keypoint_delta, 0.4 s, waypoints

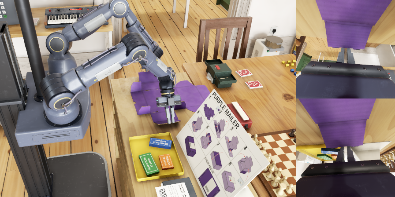R 139 949 1038, 14 80 -58, 97 0 24, 9. L 29 947 1491, -15 80 58, -97 0 -24, 7. Base. Camera 1764, 2 62 79, 100 -3 0

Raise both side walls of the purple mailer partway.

R509510462486524539495524542 L491510539505524458514524460 B501501499
